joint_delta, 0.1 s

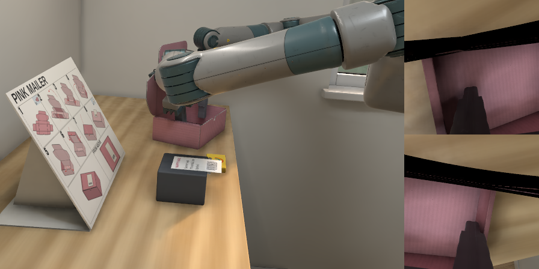R joints 75 31 -85 88 -106 89 -127, 658 -186 46, 1 -7 -100, 6 -100 7, 0. L joints 68 19 -82 83 77 -70 65, 648 -25 15, 3 -33 -94, 6 -94 33, 0. Torso joints 798. Base. Camera 37 1199 475, 38 -87 -31, -90 -43 8

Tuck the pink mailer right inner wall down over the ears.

R498500497493497501496500 L494496491487494498496500 T499 B500500500
